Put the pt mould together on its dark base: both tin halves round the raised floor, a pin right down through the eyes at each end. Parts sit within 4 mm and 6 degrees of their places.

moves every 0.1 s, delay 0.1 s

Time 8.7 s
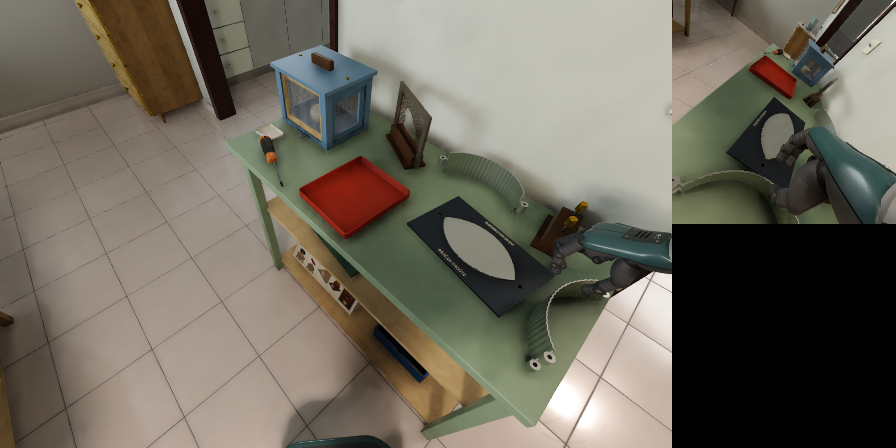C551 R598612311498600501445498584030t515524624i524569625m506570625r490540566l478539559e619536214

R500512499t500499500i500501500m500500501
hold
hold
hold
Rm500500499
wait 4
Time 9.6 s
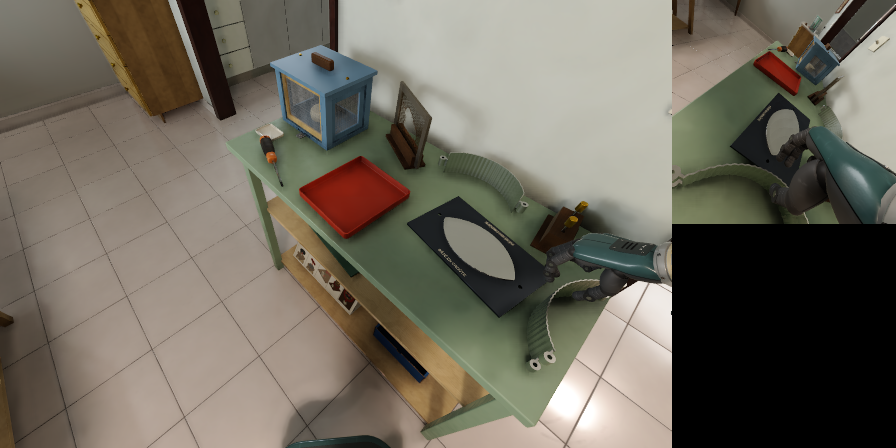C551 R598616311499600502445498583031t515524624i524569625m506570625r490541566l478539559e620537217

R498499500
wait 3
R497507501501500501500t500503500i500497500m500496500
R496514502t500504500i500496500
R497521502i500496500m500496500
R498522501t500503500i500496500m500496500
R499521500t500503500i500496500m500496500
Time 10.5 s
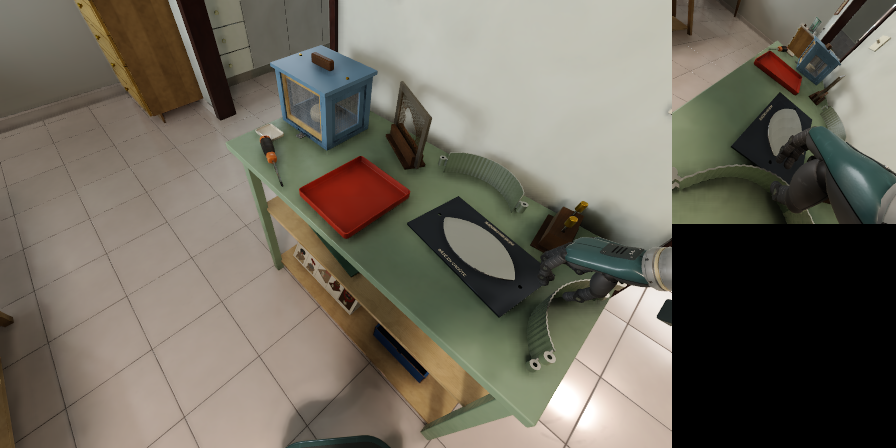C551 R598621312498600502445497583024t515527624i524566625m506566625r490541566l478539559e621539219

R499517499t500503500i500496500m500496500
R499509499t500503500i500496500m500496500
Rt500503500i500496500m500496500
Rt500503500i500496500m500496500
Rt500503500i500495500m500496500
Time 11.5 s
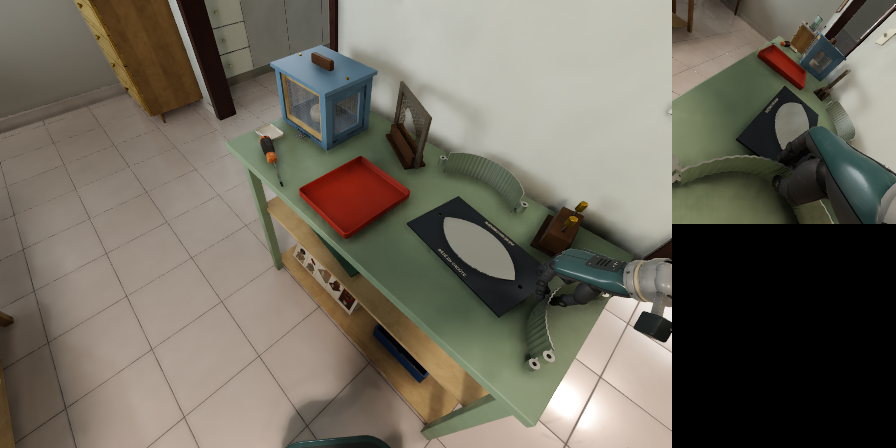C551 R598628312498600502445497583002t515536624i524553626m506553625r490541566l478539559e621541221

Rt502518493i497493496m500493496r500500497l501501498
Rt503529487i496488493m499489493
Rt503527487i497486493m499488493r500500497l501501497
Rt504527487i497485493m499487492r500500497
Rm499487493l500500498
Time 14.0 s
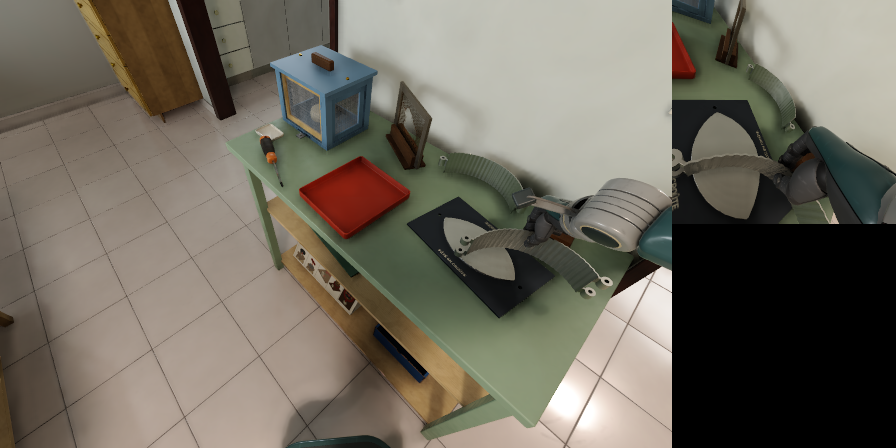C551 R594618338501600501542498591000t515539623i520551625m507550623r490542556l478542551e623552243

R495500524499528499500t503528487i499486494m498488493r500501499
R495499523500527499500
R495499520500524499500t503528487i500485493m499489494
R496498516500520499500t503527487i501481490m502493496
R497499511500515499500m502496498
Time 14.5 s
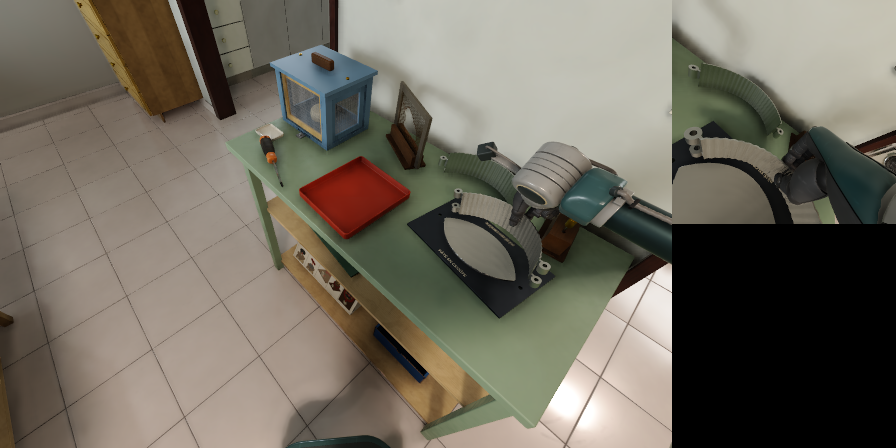C551 R592618350501600501579498562000t515539623i518553625m503548623r490543556l478542551e617568264

R498499507500510500500i499485493m501493496
R498499503500505500500t502527487i498491496m499487492
hold
R499499499i499487494m500488493
Ri498489495m499488493
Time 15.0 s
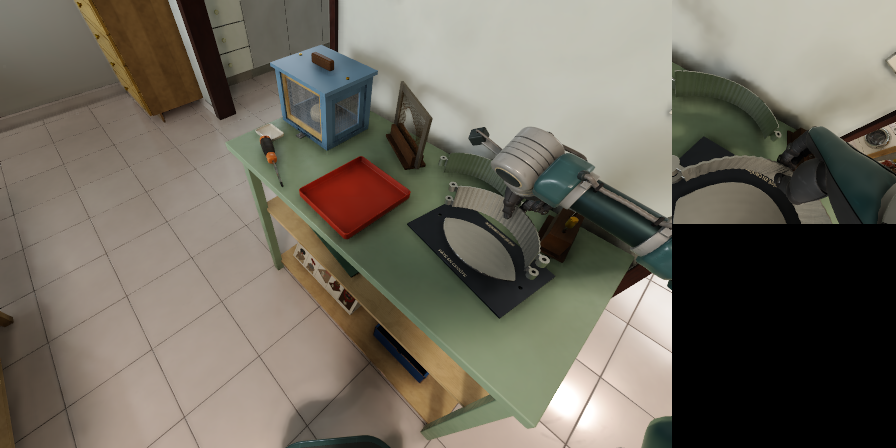C551 R591618354502600501587498549000t515539623i523551625m506551624r490543556l478542551e613572271

Rt501527487i497491496m499487493
Ri496493497
hold
Rt502527487i497490495m501489494
Ri497488494m502491495
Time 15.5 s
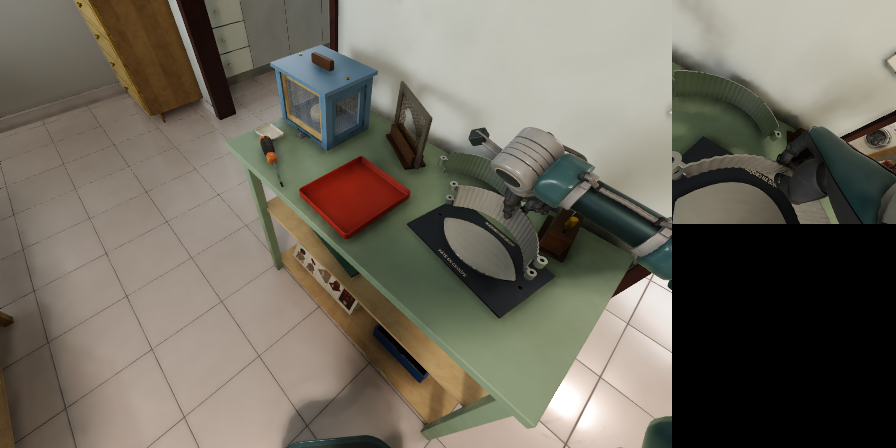C551 R591618354502600501587498549000t515539623i523552625m504550624r490543556l478542551e613572271

hold
Rm500489493
Ri498488495m498486492
R500499499
hold
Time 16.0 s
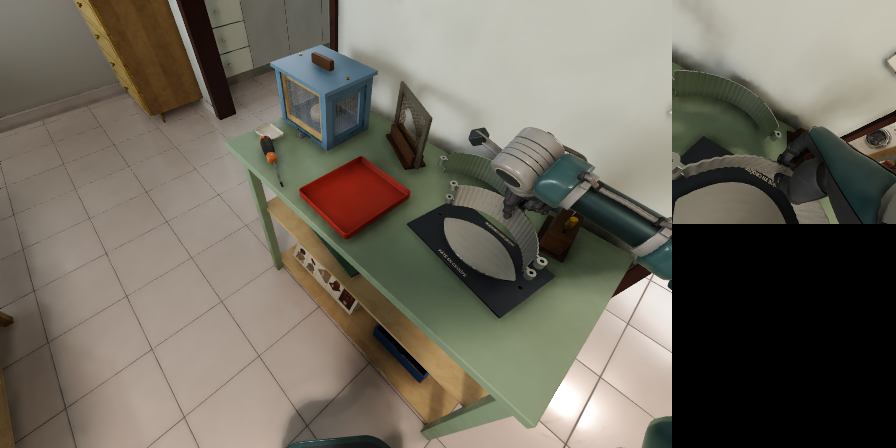C551 R591618354502600501587498549000t515539623i522551625m507551624r490543556l478542551e613572271

Rm500490494
hold
Rm502491495
R499501499500499501500
R499505498500497502500
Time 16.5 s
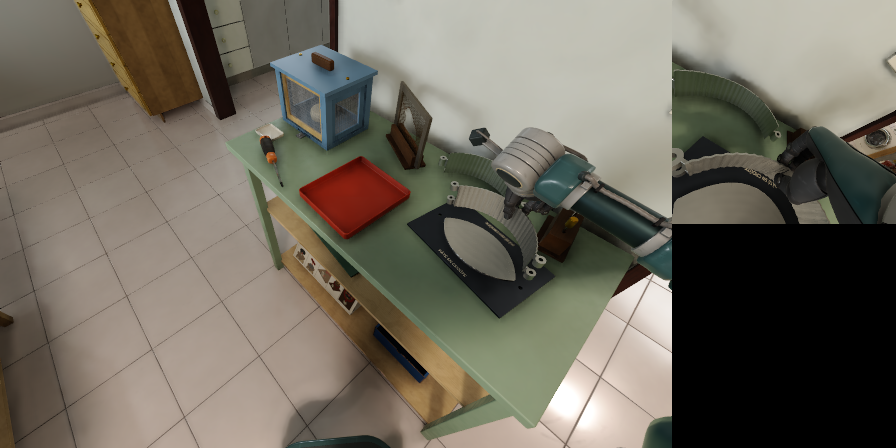C551 R592618354502600501587498549000t514539623i523551625m504551624r490543556l478542551e613572271

R499510498499495504500t501527487m498487492
R499515498499493505500m497486491
R499517498499494505500
R497515497m498487493
R495510497500499501500
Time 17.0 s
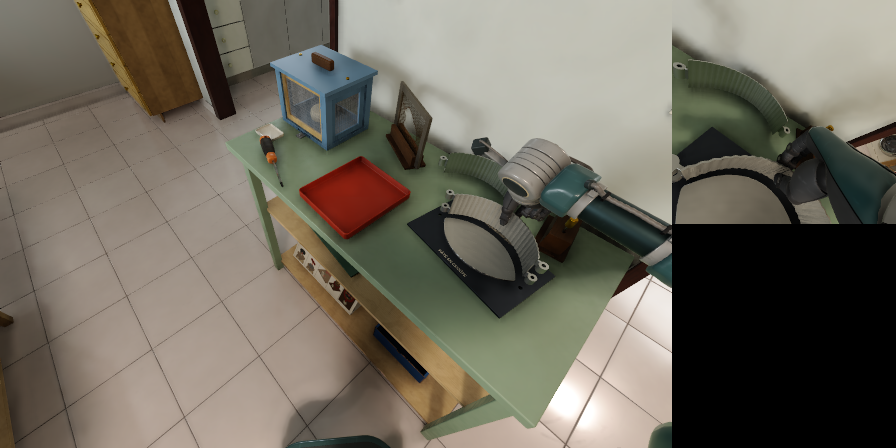C551 R591624353496600499583504556000t514539623i523551625m506551624r490543556l478542551e615572267

R494506497
R496503497t504526487m497486491
hold
hold
R499499499t504526487m498487492
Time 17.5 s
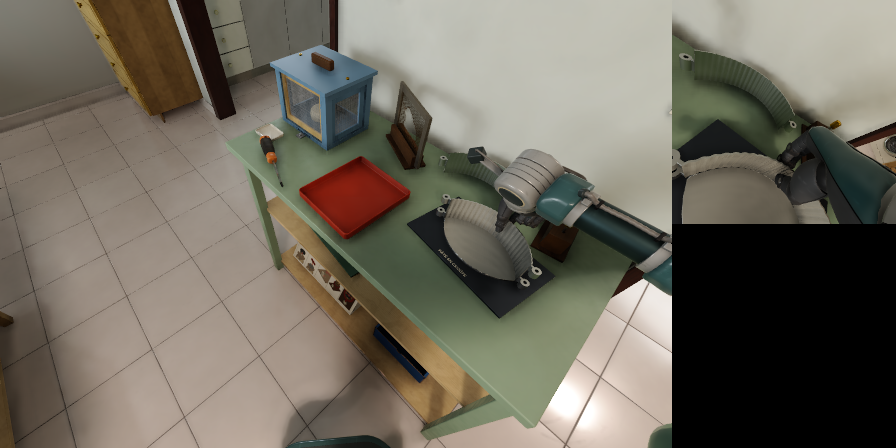C551 R590627353495600499582504556000t513539623i523552625m507551624r490543556l478542551e615573267

hold
hold
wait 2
R499499498500501500500
R500499497t505526487m498486492
R500499498500501500500
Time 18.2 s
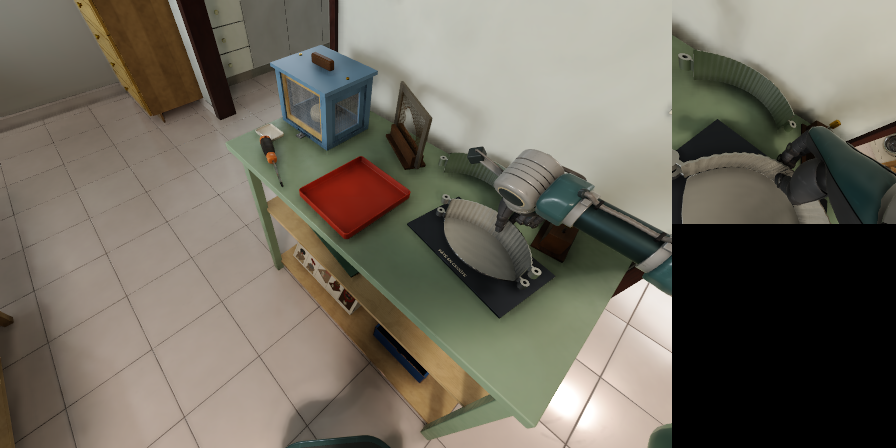C551 R590627352495600499583504556000t514539623i523552625m507551624r490543556l478542551e615573267

R499500498m498487492
Rm501490494
hold
Rm497485491
Rt504526488m496484490
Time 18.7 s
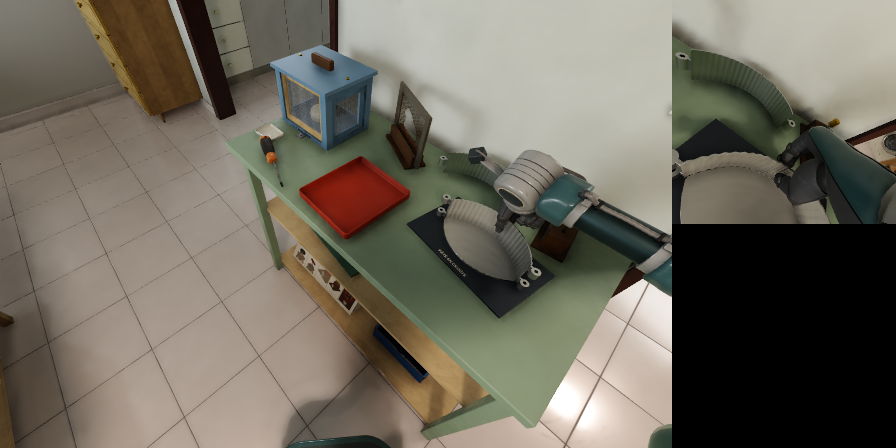C551 R590627352495600500583504555000t514540623i523552625m509551624r490543556l478542551e615573267

hold
Rt505526488m499487493
hold
Rm500489494
Rm502491496
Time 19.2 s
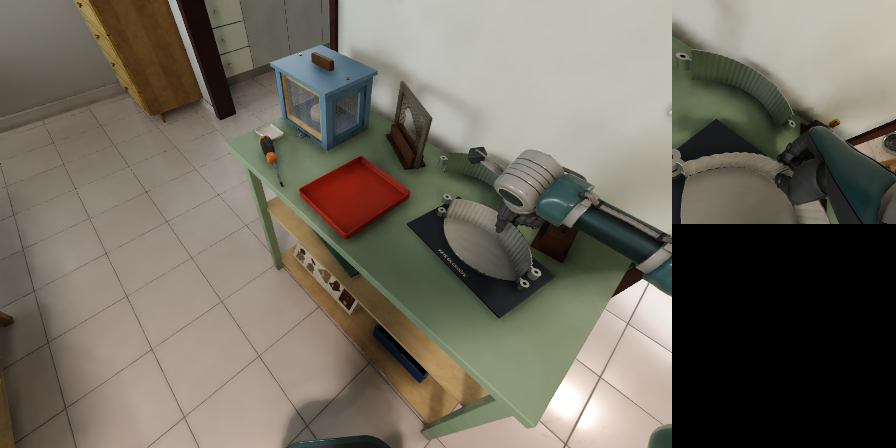C551 R590627352495600500583504555000t513539623i523552625m504551624r490543556l478542551e615573267

R499500499t503514495i499493497m500495498
R499501500t499500500i500499500m497499500
Rt499499500i500501500m497500500
Rt500499500i500502500m499501500
Rt500499499m499502499
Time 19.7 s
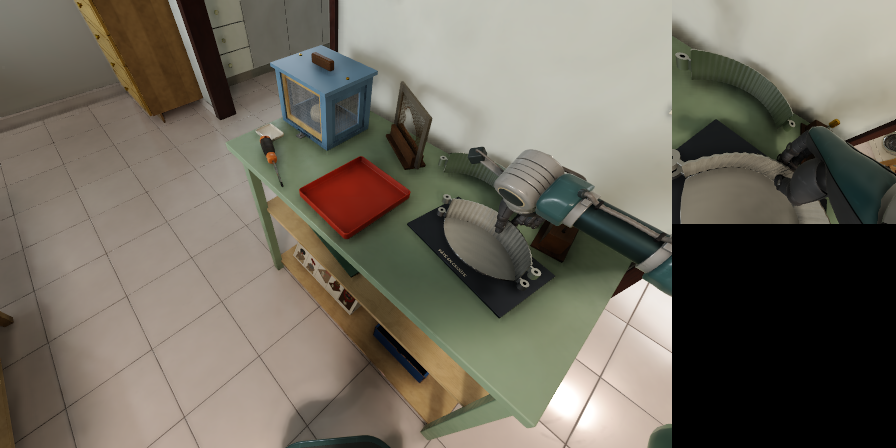C551 R590627352495600499583504555000t513537623i523553625m504552624r490543556l478542551e615573267

Rt500498500i500503500m499503500
R499494499t501491500i499511500m500511500r500499504l501498502
R499486499t501487501i500514500m501515501l500499503
R499475500t501490501i500512500m502512501r500498507l501498505e503489500
R500466500t501495501m502507501l500499504e502488502
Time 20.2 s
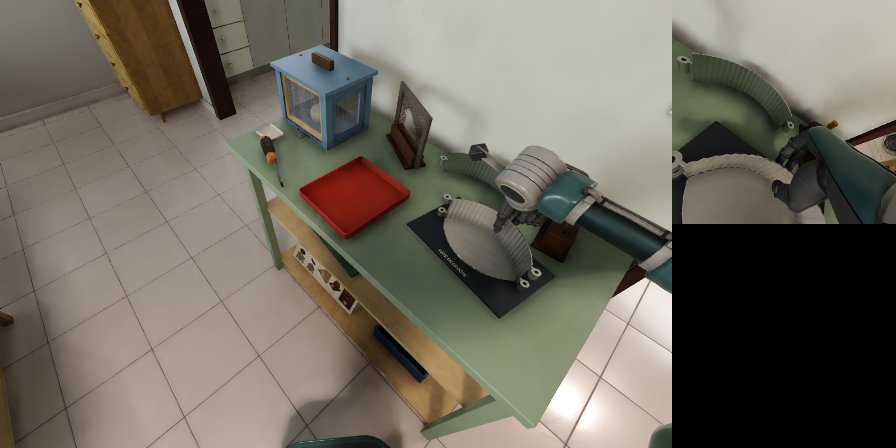C551 R590625352495600499583504555023t514527624i523565625m504565625r490542559l478541553e615573267

R501460508501500499500r500500503
R503460519502499497500m501501500r500500502l500500502
R504469532503498495500r500500502
R506483543504497494500r500500502l500500502
R507494550505496493500r500500502
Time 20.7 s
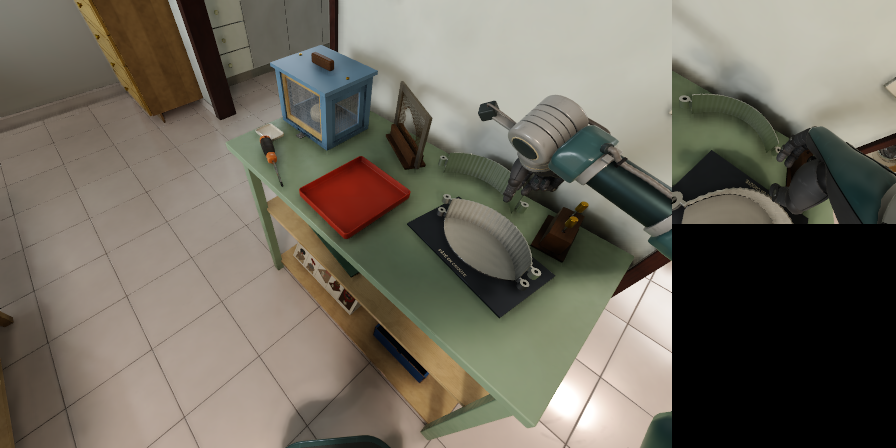C551 R592608362499600502582499557030t515524624i523569625m506569625r490541565l478540558e613569273

R509499552505496493500l501500501
R508500552506496493500e478504530
R508502551506496492500l501499501
R507507545505496492500
R506517536504497494500
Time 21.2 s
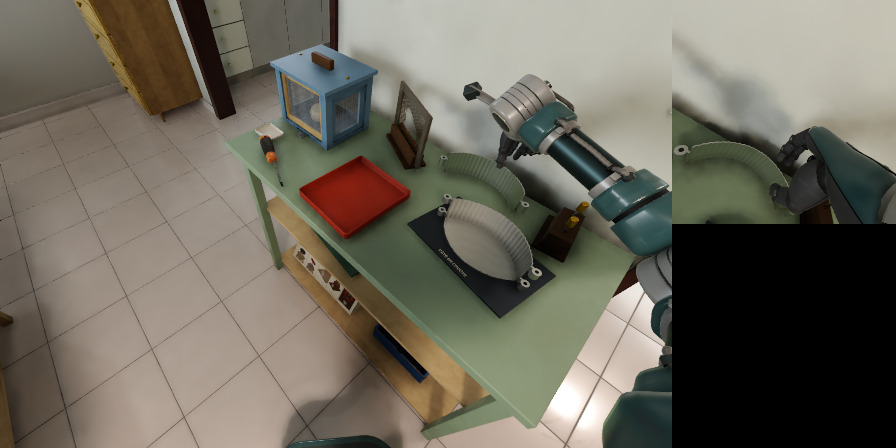C551 R597607388511599511577485562030t515524624i523569625m506570625r490541566l479539560e602572288

R504523523503498496500
R502523511
R500515503
hold
R499501499
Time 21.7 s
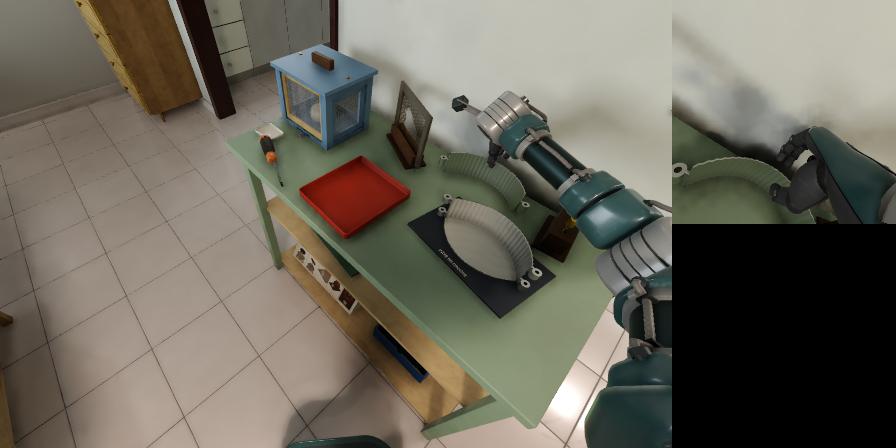C551 R598616397515598514575480563030t515524624i523569625m506570625r490541566l479539560e595576294

hold
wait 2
R502503501501499499500t500503500i500497500m500498500
R505506504502499498500t500506500i500495500m500495500
R506512505500500500500
R504516504498500502500t500505500i500495500m500495500
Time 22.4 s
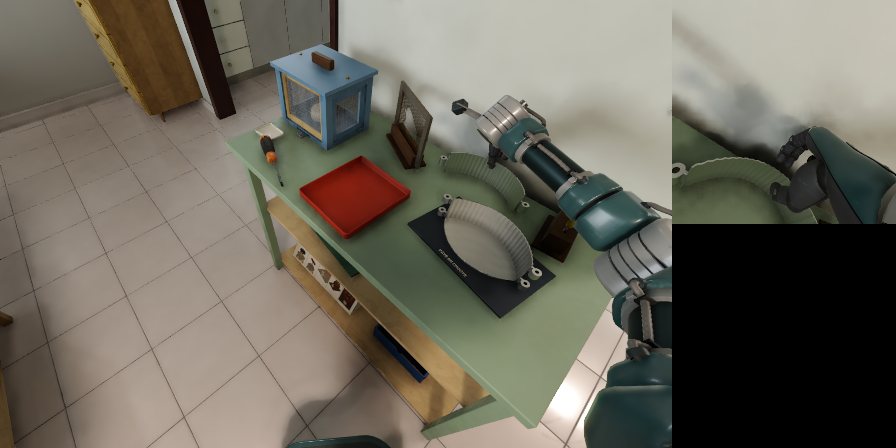C551 R600618398516598515574478563025t515527625i523567625m506567625r490541566l479539560e595577294

R502518502497500504500t500504500i500495500m500495500
R502518501496500505500t500505500i500495500m500495500
R501515500496500504500t500505500i500495500m501495500
R500511499497500503500t500505500i500495500m501495500
R499505499t500505500i500495500m500495500
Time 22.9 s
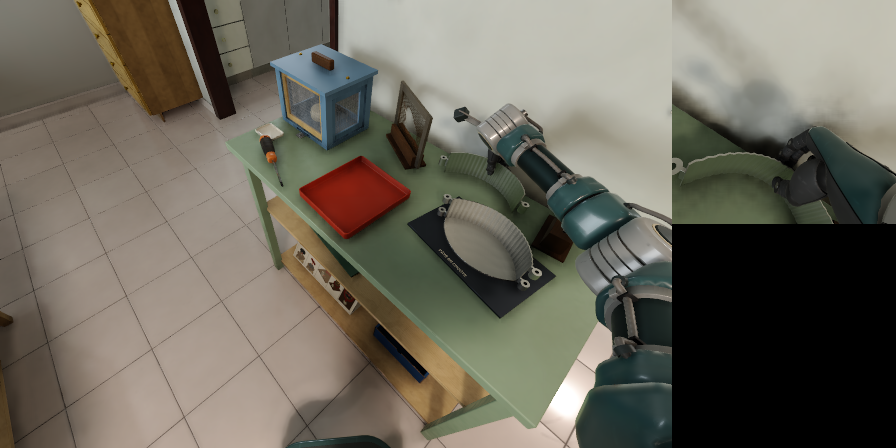C551 R601627400510599509575486564010t515534625i523559626m506560625r490541566l479539560e591579296

Rt500505500i500494500m500495500
Rt500505500i500494500m500495500
Rt501505498i500497499m500498499
Rt502517493i498492496m499493496r500500497l500500498
Rt504529486i497488494m499488493
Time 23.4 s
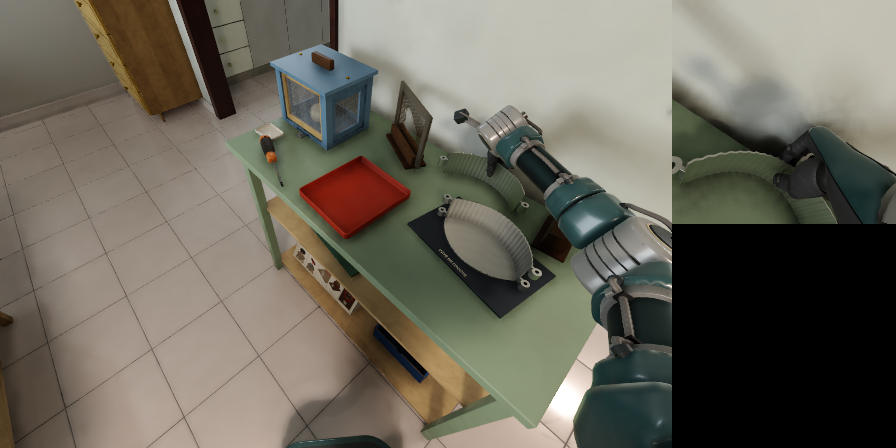C551 R601628400508599508575488565000t515539625i524553626m507554626r490541566l479539560e591579296

Rt504531484i496485493m499486492r500500497l501500497
Ri496484493m498486492r500500497l501501497
Rm496486492r500500497
Rr500500497l500500498
Rr500500497l500500498
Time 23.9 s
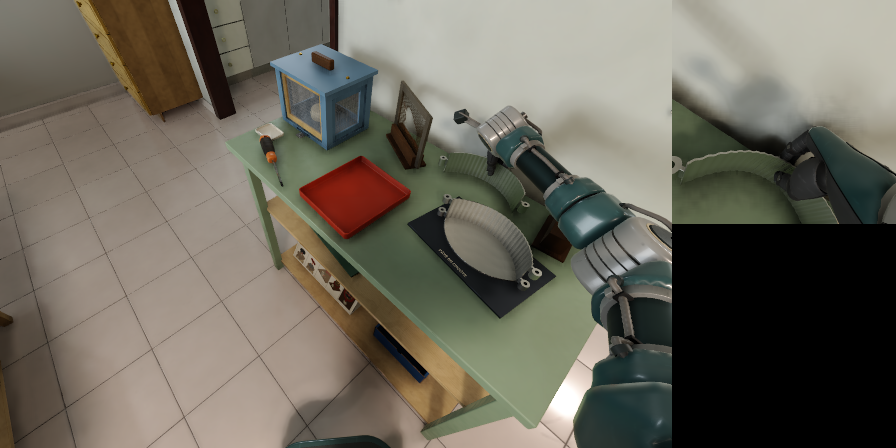C551 R601628400508599508575488565000t516541624i524553625m509553625r490540562l479540556e591579296

hold
Rm496485492r500501497l500501498
hold
hold
R499490499t505530485m500486492r500501499l500501498
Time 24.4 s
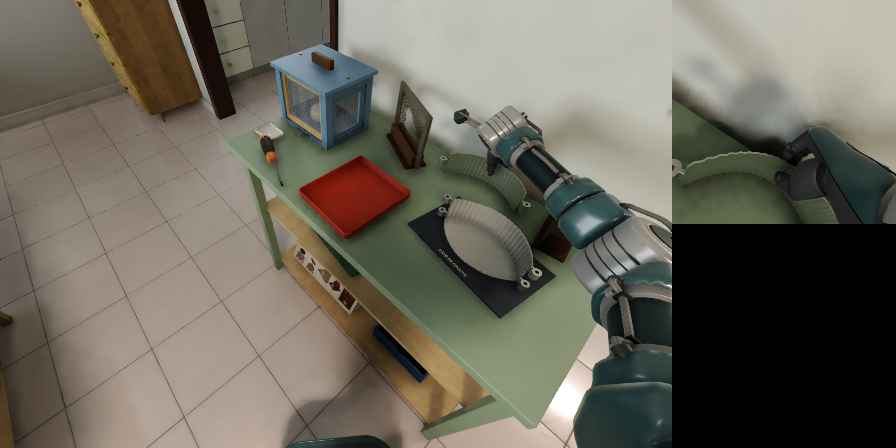C551 R601628400508599508575488565000t515541624i524552625m505553625r490541558l479540553e591579296

R499480499e502490502
R499466499
R499458498500499500500r499501499l500501500
R496458494499495500500
R493465489498489500500
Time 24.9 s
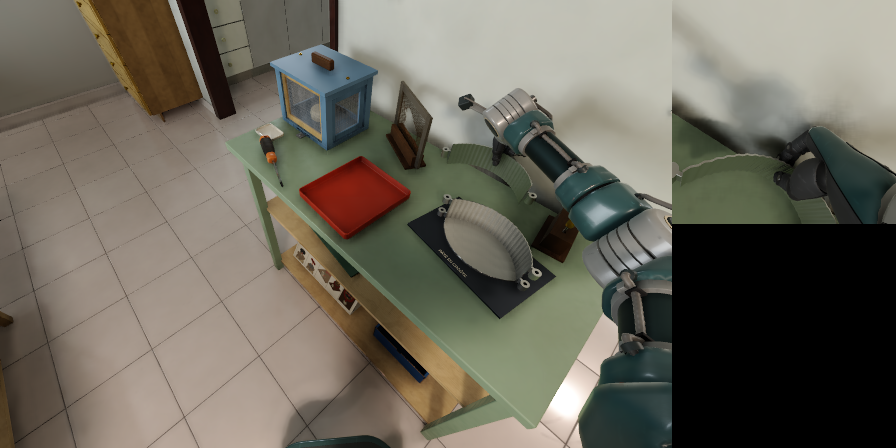C551 R601617400509599508575488565000t516541624i524552625m509553625r490542556l478541551e593575296

R489479483498481500500
R487490479497474500500
R486497476497471500500
R485498476497470500500e523494474
R484498476497470500500e521491475
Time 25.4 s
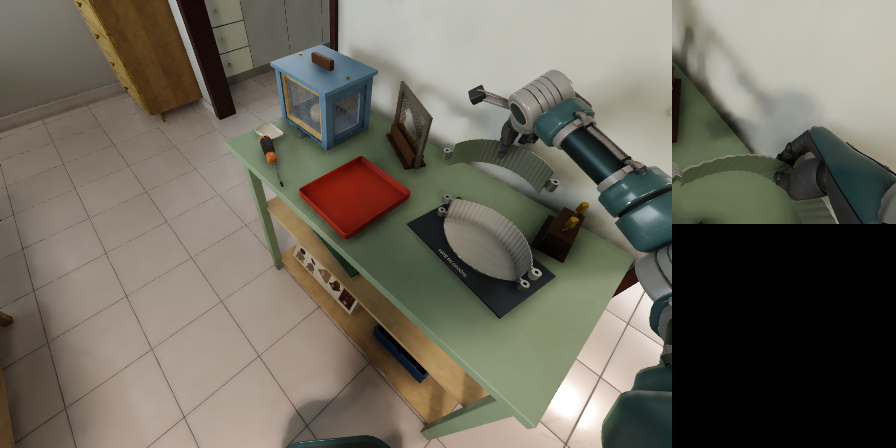C551 R596608392507600507549491587000t516541624i524552625m509553625r490543556l478542551e603572287

R484498476497470500500e518492476
R484498476497470501500
R484498476497470501500
R484499476497470501500
R485498476498470501500t505531484i496486493m496485491
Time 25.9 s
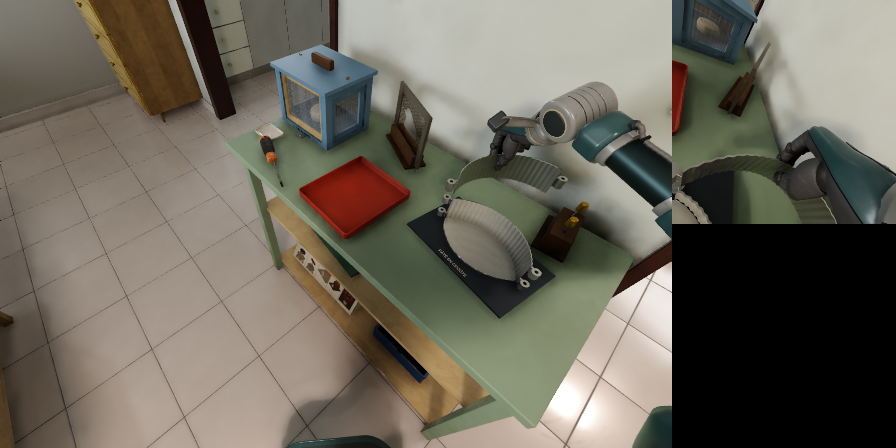C551 R588607380504600505500495600000t516541624i524552625m509553625r490543556l478542551e612568275

R485498476498470501500
R484498476498471501500
R484498476498471501500
R484499476498470501500
R485499475498470501500
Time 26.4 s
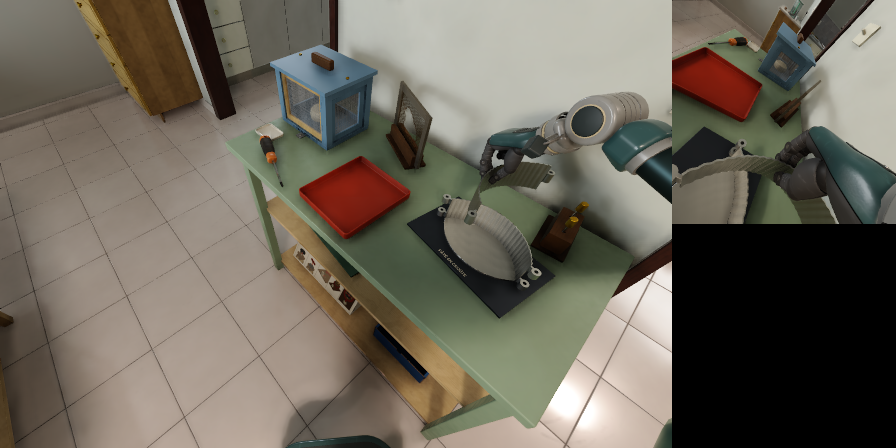C551 R581607369501600503451498587000t516541624i526552625m506553625r490543556l478542551e615566269

R484498476499470502500
R484498476499470502500
R484498476499470501500
R484498476498470501500
R484498476499470501500m499486492
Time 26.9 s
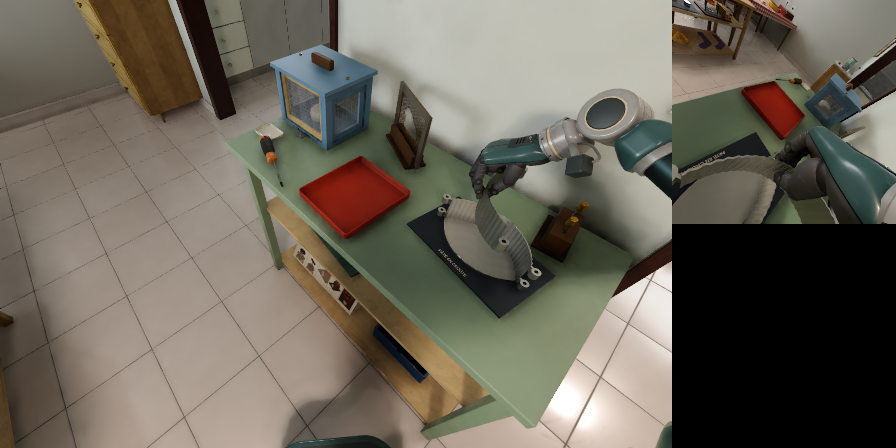C551 R573606357498600502414498551000t516541624i526552625m506553625r490543556l478542551e615567268

R484498476499470502500e496502508
R484498475499471502500
R485498476499471502500
R485498476500470502500
R484498476500470502500
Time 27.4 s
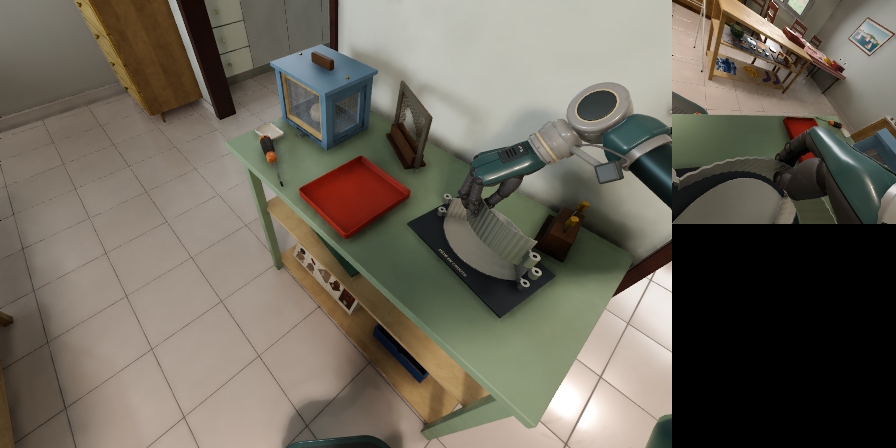C551 R566606345495600499400495502000t516541624i526551625m508553625r490543556l478542551e614568271

R484499476500471502500
R485501478500474502500
R488506482500478502500
R492517488500486501500
R496527493500493500500
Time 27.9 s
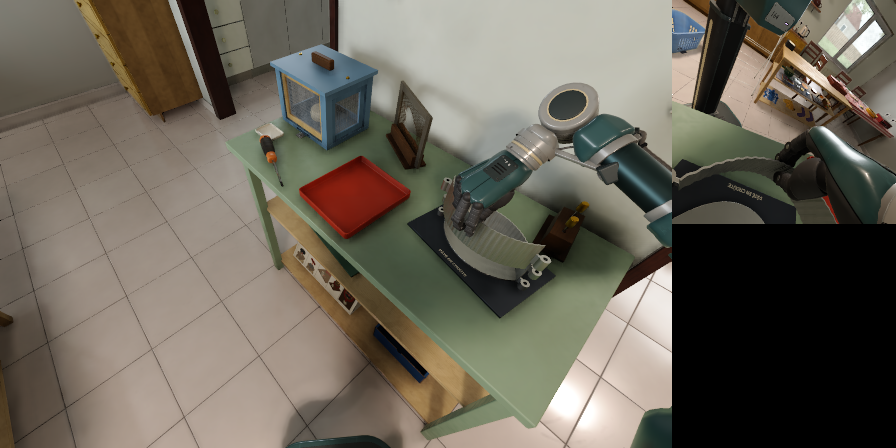C551 R559606334492600497411492456000t516541624i526551625m508553625r490543556l478542551e611571276

R498528497
R500521499t505531484i493486493
R499511499
R499504499
Re500498501
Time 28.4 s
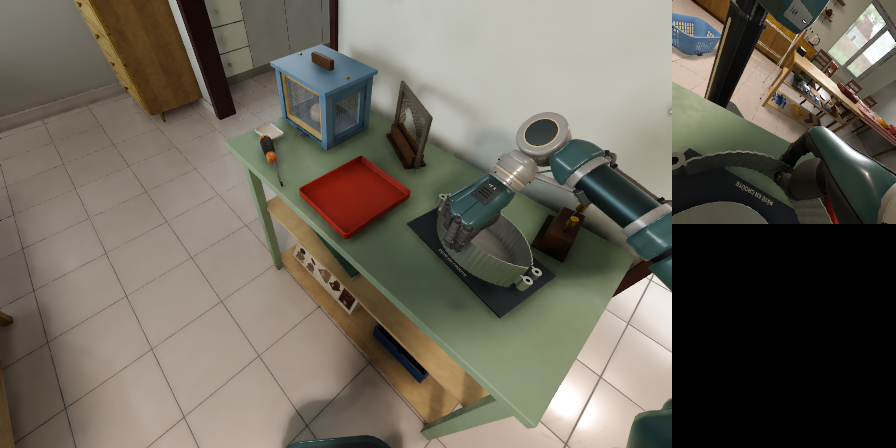C551 R558618333492600496414492450000t515541624i518553625m507552624r490543556l478542551e610575275

hold
hold
hold
R499499499500498499500
R499500499500495498500
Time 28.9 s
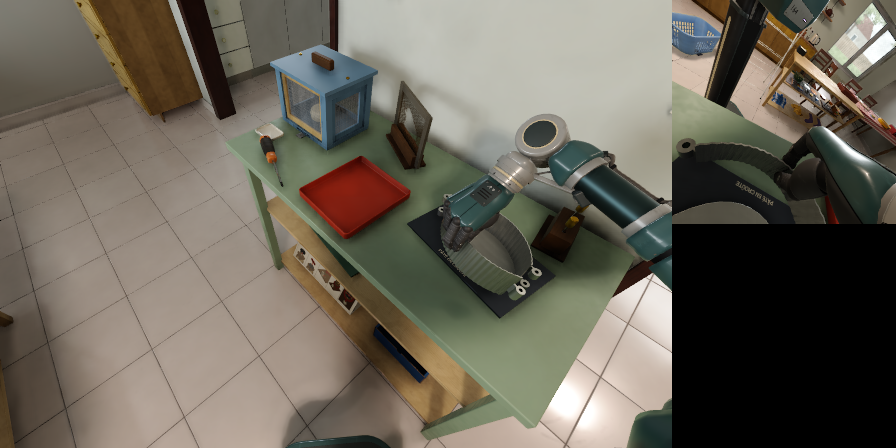C551 R558618333492600496414492450000t515541624i517553625m507551624r490543556l478542551e610575275

R498501499501492496500t504531484i502484493m498489494
R498501499501490496500
R498501498500489495500i503482492
R498502498500489495500i503481491m503493496
R499506499500491496500
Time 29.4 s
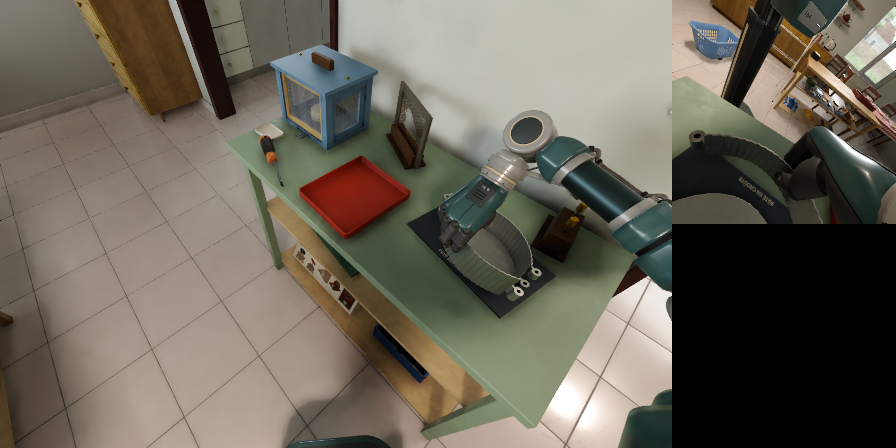C551 R558619333498600496421496439000t515541624i517554625m502550623r490543556l478542551e607576279

R500509500500493497500t502531484i500483492m503492496
R502512501500496498500i498485493m502489494
R502512501i497487494m501488493
R502508500t501531484i496489495m498486492
Ri497487494m496486492
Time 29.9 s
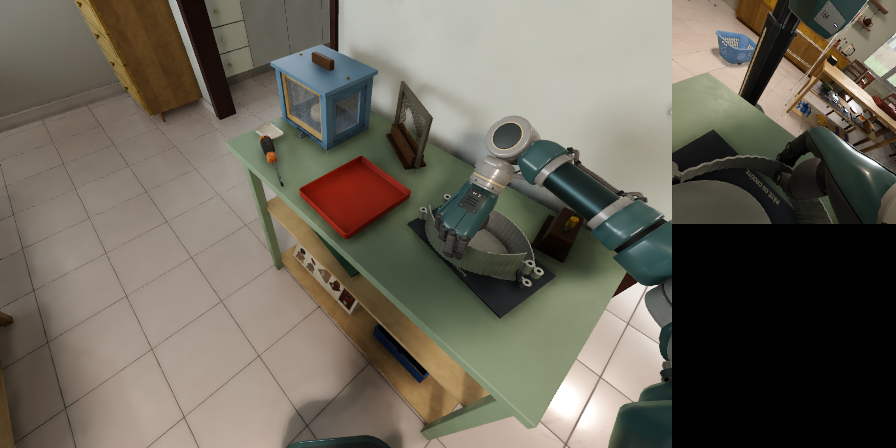C551 R559624333503600496427500431000t516541624i524552625m509553625r490543556l478542551e605578282

hold
Ri496488495
hold
hold
R499499500501502500500
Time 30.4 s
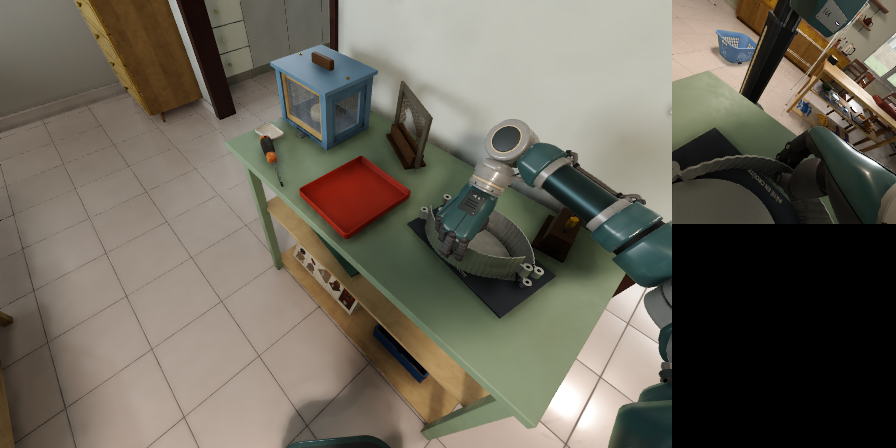C551 R559625333503600496427500431000t515541624i525552625m504553625r490543556l478542551e605578282

R499499500502506500500
R500499500502508500500
R500500500503509500500
R500500501503509501500
R500500501503510501500
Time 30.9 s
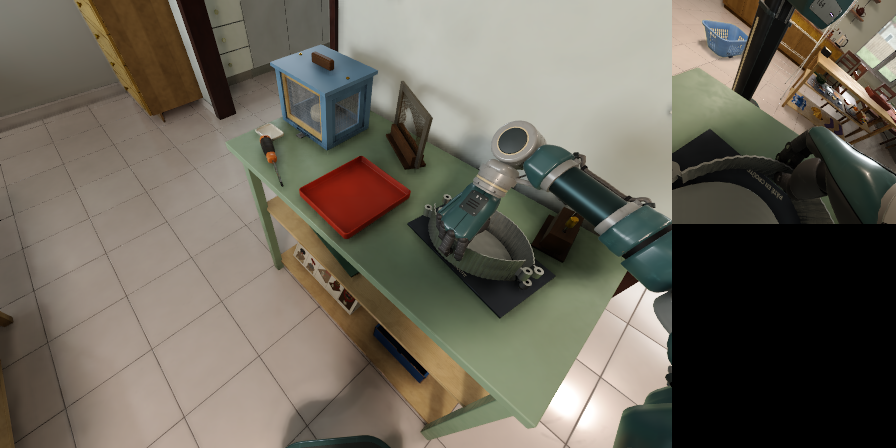C551 R559625334503600499421501438000t515541624i525552625m504553625r490543556l478542551e607577279

R500499500502509501500i495487494m501487492
R499499500502507500500
R499499500502504500500
hold
hold
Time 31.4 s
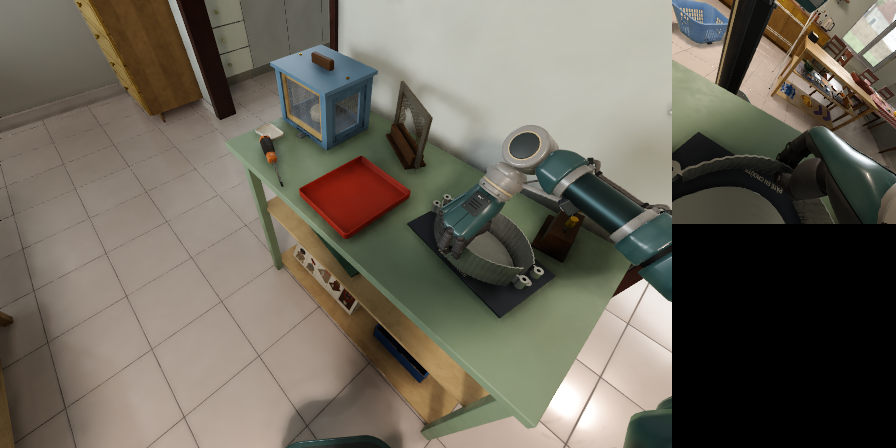C551 R559625335502600502414503450000t515541624i524552625m505553624r490543556l478542551e609577276

R499499499500500500500
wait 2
R502503500500500498500
R504506501500500497500e499498503
R506506502
R508502503t501531484i496486493m500487493
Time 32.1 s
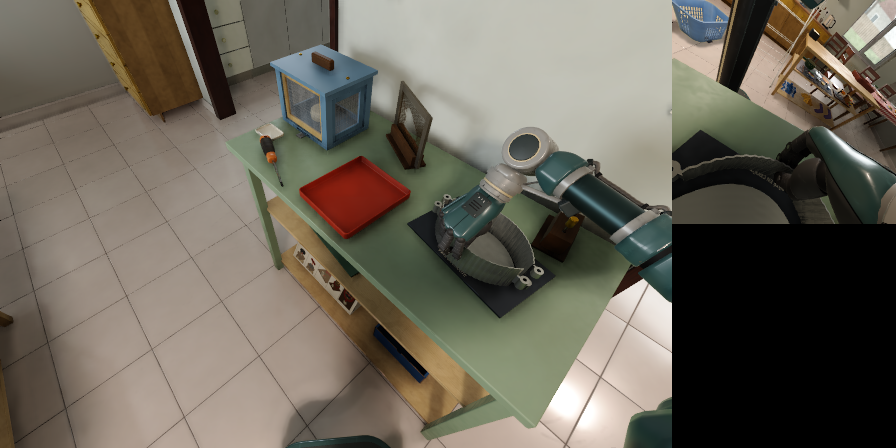C551 R560626335504600502414504450000t515541624i524552625m505553624r490543556l478542551e609577276

R509500504
R509500505
R506500504500500499500m503486492
R505500503
hold
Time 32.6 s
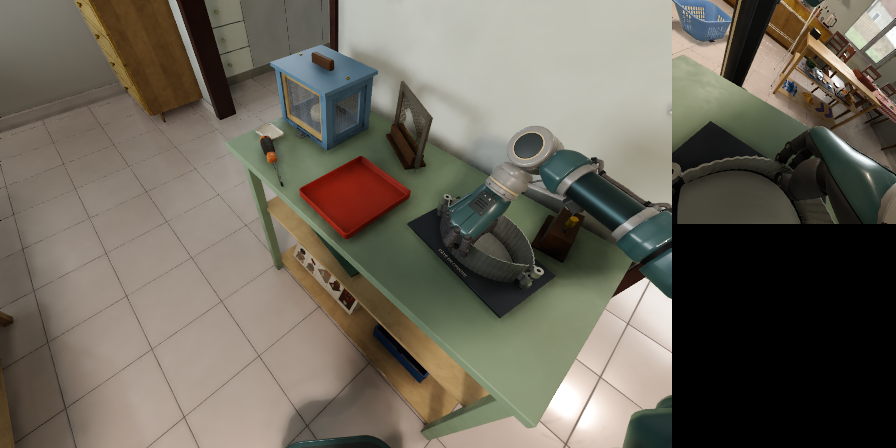C551 R565627337504600502414505450000t514541624i526552625m504553624r490543556l478542551e609576277

Rt500531484i494485493m497489495
hold
hold
hold
Rt500531484m498488493
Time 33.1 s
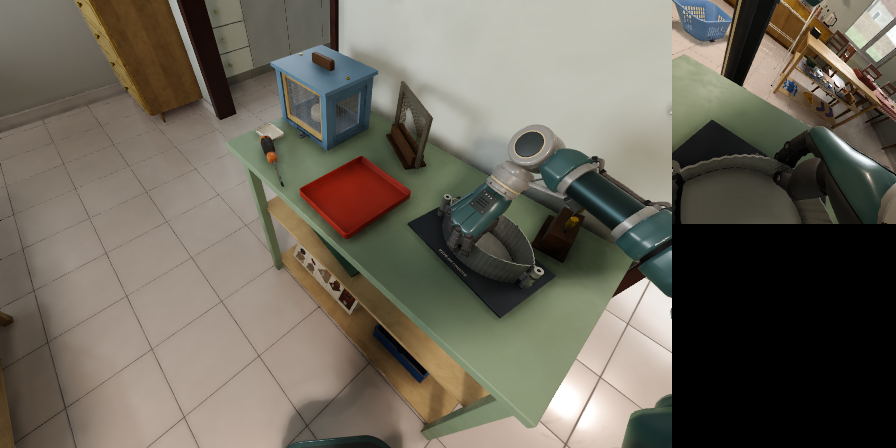C551 R565627338504600502414505450000t516541624i528552625m507553625r490543556l478542551e609576277

R501500499
R501500498500499500500
Rt501531484i492484492m502486492
hold
R501500499
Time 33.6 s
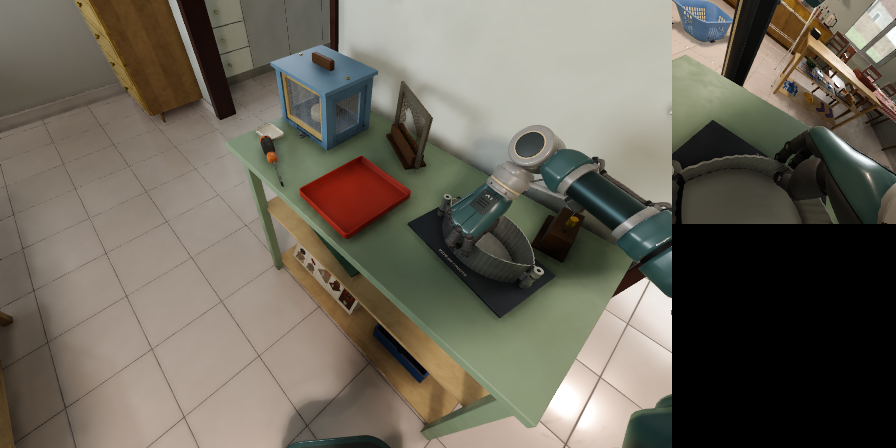C551 R565627338504600502414504449000t515541624i525552625m503553624r490543556l478542551e609576277

hold
hold
Rt503530485i499484493
hold
hold
R500502500t501516494i503490497m501493497
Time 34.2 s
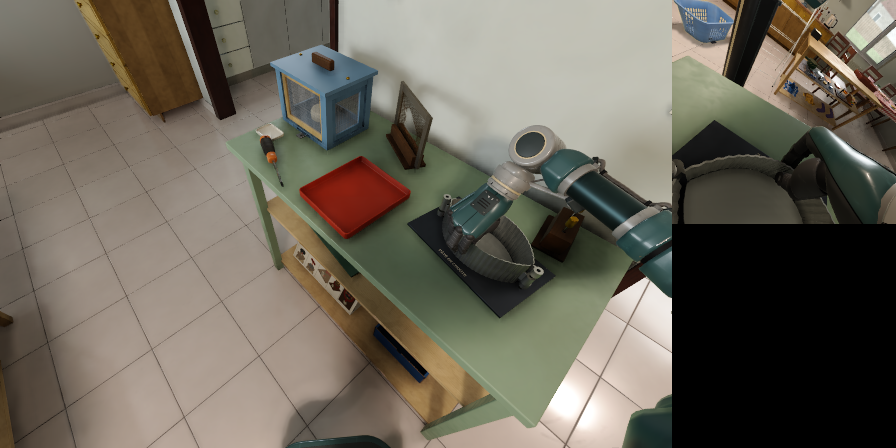C551 R566627338504600502414504449000t514541624i517553625m505553625r490543556l478542551e609576277

Rt501500500i501499500m500499500
Rt500499500i501501500m500501500
Rt500499500i500502500m499501500
Rt499498499i500502499m500502499
R499499499t500497500i500502500m500502500r500500501
R499492499t500491500i501509500m500509500r500499504l500500502
R499483499t501487501i503515500m501516500l501498505
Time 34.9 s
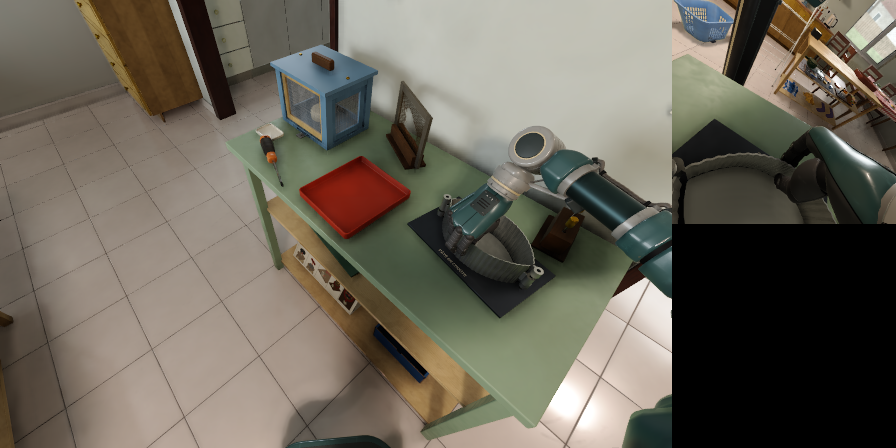C551 R566628338504600502414504449004t514538624i518557625m504557625r490543556l478542551e609576277

R499474499500499501500t501489500i504511500m502511500r501497504l501497504
R499470499499500502500t501493500i503505500m502505500r500498504l501498504
R499473499499500503500i503500500l500500503
R499481499498500503500m500499500r500500502l500500503
R500490499r500500502
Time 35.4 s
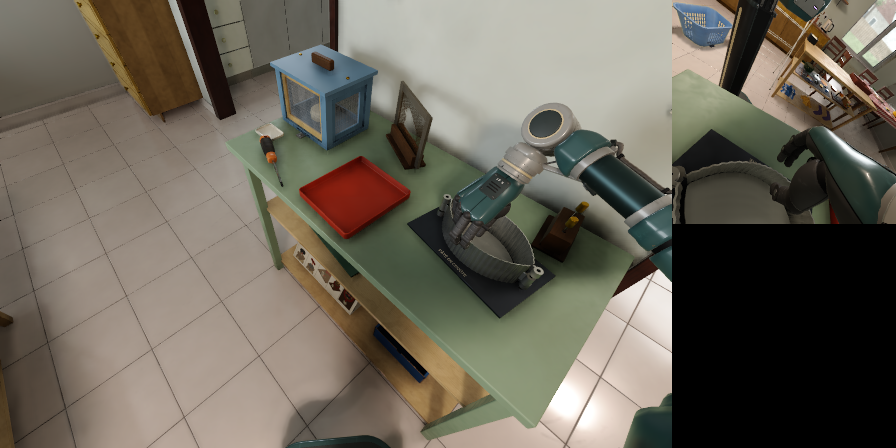C551 R566616338502600501414502449030t515525624i523569625m506570625r490540563l479539557e609573277

Rr500500502
Rl501500501
Rr500501501
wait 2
R504499499500503500500
R510499500500506500500
